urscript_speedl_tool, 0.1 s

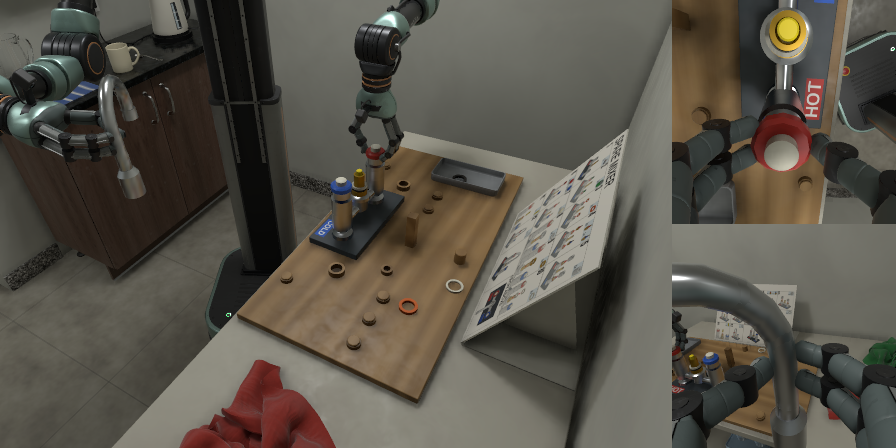R -353 350 640, 97 17 -18, -19 0 -98, 13, tips 0 -15 144, 12 15 145, -12 14 145. L 71 553 925, 0 100 0, -86 0 52, 35, tips 0 26 145, 12 -26 146, -12 -26 146. Base. Camera 717, -2 64 77, 100 3 0

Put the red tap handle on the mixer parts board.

speedl(in_tool([-0.002, 0.003, -0.002, 0.00, 0.00, 0.00]), a=5) # right
rq_move(255) # right
set_thumb([0.000, 0.000, 0.000]) # right
set_index([0.000, 0.000, 0.000]) # right
set_middle([0.000, 0.000, 0.000]) # right
speedl(in_tool([0.001, -0.002, -0.049, 0.00, 0.00, 0.00]), a=5) # left
rq_move(216) # left
set_thumb([0.000, -0.016, -0.007]) # left
set_index([0.000, 0.012, -0.005]) # left
set_middle([0.000, 0.012, -0.007]) # left
set_base([0.000, 0.000, 0.00])
